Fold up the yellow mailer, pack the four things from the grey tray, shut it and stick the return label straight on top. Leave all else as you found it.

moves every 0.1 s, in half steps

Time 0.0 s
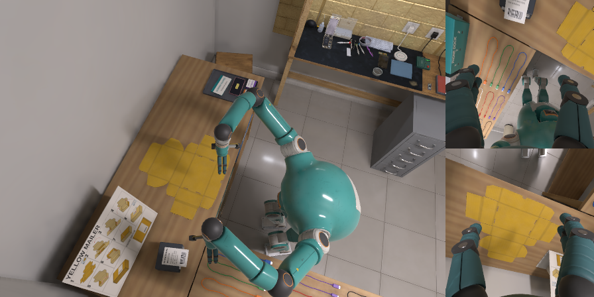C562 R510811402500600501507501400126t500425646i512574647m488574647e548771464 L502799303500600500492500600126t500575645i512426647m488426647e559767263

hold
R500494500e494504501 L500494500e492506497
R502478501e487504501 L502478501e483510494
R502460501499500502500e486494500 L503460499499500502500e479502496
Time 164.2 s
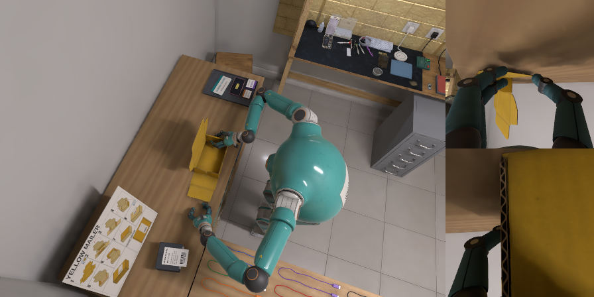C562 R503869459423559524470500405020t500481645i512518647m488519647e572832516 L483867358477559578404500471040t500529645i512472647m488472647e543794268

hold
hold
Rt500504501i500495500m500494500
hold
Rt500505500i500494500m500494500
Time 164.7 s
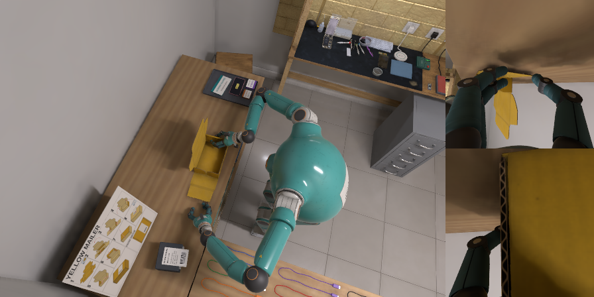C562 R503869459423559524470500405013t500484646i512514647m488515647e572832516 L483867358477559578404500471040t500529645i512472647m488472647e543794268

Rt500506500i500494500m500499500
Rt500506499i500494499m500500499
Rt500506499i500499499m500500499
Rt500501499i500497499m500498499
Rt500512494i500488495m500489496
Rt500522487i500479490m500480491
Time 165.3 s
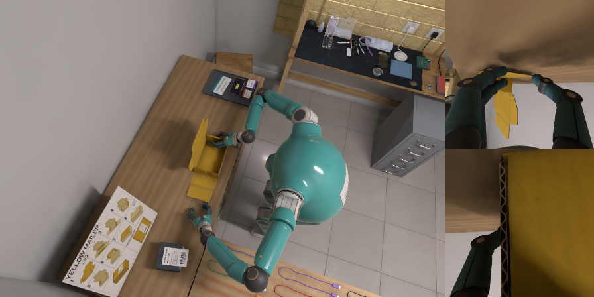C562 R503869459423559524470500405006t500489645i512512647m488513646e572832516 L483867358477559578404500471040t500529645i512472647m488472647e543794268

Rt500530481i500473486m500475488
hold
hold
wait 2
R498502503501500498500 L504508500500496500500
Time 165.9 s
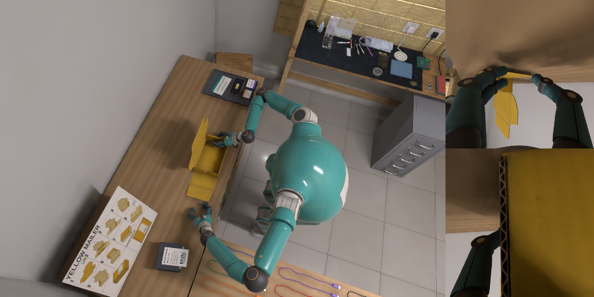C562 R503869459423559524470500405003t500491644i512510646m488511646e572832516 L483867358477559578404500471040t500529645i512472647m488472647e543794268

R495496504498500492500 L510514499500492500500e511506493
R492490505496502483500 L510510499e507506497
R489484503494502475500 Le504502498
R486484503493500470500
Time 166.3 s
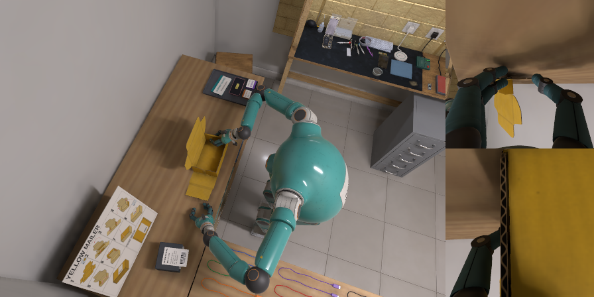C562 R501867460434571522470501405003t500491644i512510646m488511646e570828516 L485869358474559577405500468040t500529645i512472647m488472647e544795268

R483484504491500466500
R483486504490500463500
R485486502489500465500
R489490503493500474500
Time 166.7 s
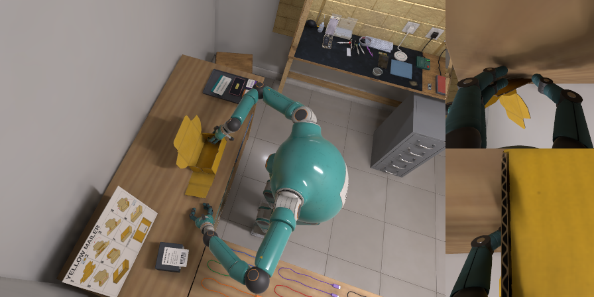C562 R498865461454587516470501405003t500491644i512510646m488511646e565822515 L485869358474559577405500468040t500529645i512472647m488472647e544795268

R493492500496498483500
hold
hold
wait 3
R502502501 L500502500
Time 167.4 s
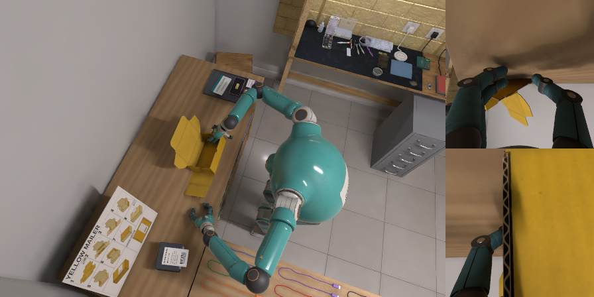C562 R498864461458590515471502404003t500491644i512510646m488511646e563820514 L485869358474559577405500468040t500529645i512472647m488472647e544795268

hold
hold
R500502500
hold
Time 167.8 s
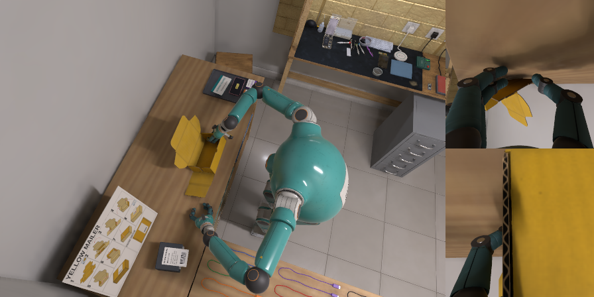C562 R498864461458590515471502404003t500491644i512510646m488511646e564820514 L485869358474559577405500468040t500529645i512472647m488472647e544795268

L498500503
L487500518
L477500533500502500500e476528508
R499500502 L485498547500504500500e472532511
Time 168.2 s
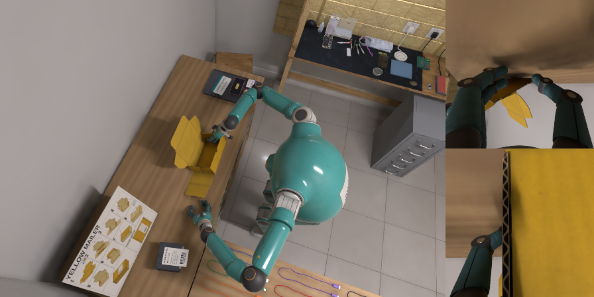C562 R498864461458589515471502404003t500491644i512510646m488511646e564821514 L482869361475559577405500469040t500529645i512472647m488472647e541798269

L503500556
R503500499501500506500 L510496544
R508504498504500512500 L505492522
R514512497508502521500 L503490507
